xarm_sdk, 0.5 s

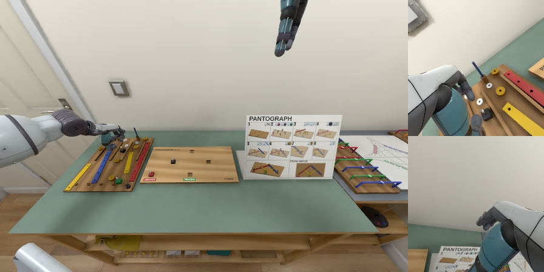R 689 -13 528, 0 0 -100, 99 -11 0, 119, tips 21 -14 152, 30 130 154, 6 130 155. L 558 663 61, 2 -2 -100, -98 -22 -1, 19, tips 24 -31 133, 25 -86 136, 9 -54 93. Base. Camera 210 30 571, 72 27 -63, 35 -94 0
right.set_servo_cartesian([688.8, -13.4, 528.4, -180.0, 0.2, 83.6])
right.set_gripper_position(850)
right.move_thumb(21.3, -13.6, 151.9)
right.move_index(29.9, 129.6, 153.6)
right.move_middle(5.8, 130.3, 154.5)
left.set_servo_cartesian([557.8, 662.5, 61.3, -179.2, -1.2, -77.2])
left.set_gripper_position(136)
left.move_thumb(24.2, -30.7, 133.2)
left.move_index(25.2, -86.2, 135.7)
left.move_middle(8.6, -54.3, 92.6)
base.move(0.0, 0.0, 0.0)

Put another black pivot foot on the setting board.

right.set_servo_cartesian([689.2, -13.8, 527.9, -180.0, 0.1, 83.8])
right.move_thumb(21.2, -13.5, 151.9)
right.move_index(30.0, 129.5, 153.6)
left.set_servo_cartesian([558.7, 665.4, 54.7, -178.9, -0.5, -76.8])
left.set_gripper_position(138)
left.move_thumb(23.8, -30.7, 133.3)
left.move_middle(8.6, -54.5, 92.2)
base.move(-0.1, 0.0, 0.0)
